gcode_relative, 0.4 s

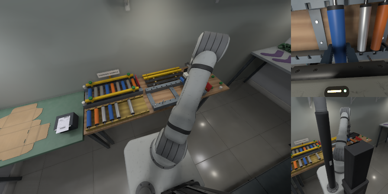R 502 -392 117, 0 0 -100, 6 -100 0, 31. Base. Camera -4 129 740, 59 -17 -79, -28 -96 0

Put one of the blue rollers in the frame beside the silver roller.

G91 G1 X2.4 Y-22.4 Z-33.5 A0.0 B0.0 C0.0 S21.0
